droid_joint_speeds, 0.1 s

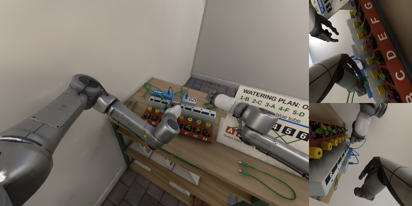R joints 29 60 -47 113 -3 -13 6, 690 -205 170, 90 6 -43, 8 95 30, 14, tips 15 29 134, 16 73 135, 7 47 80, -11 43 71. L joints 76 32 -106 113 -6 -92 45, 643 35 113, 75 55 -36, -59 80 -1, 0, tips 18 -39 122, 20 -60 124, 7 -49 67, -11 -46 60. Torso joints 694. Base. Head 10 42. Camera 138 12 600, 73 12 -67, 17 -99 0

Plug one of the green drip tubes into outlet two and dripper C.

[-0.02, -0.02, 0.01, -0.02, -0.02, 0.01, -0.01, 0.86, 0.000, 0.000, 0.000, 0.000, 0.000, 0.000, 0.000, 0.000, 0.000, 0.000, 0.000, 0.000, -0.01, -0.09, -0.22, -0.13, -0.30, -0.16, 0.14, 1.00, 0.000, 0.000, 0.000, 0.000, 0.000, 0.000, 0.000, 0.000, 0.000, 0.000, 0.000, 0.000, 0.011, 0.000, 0.000, 0.00, 0.00, 0.00]
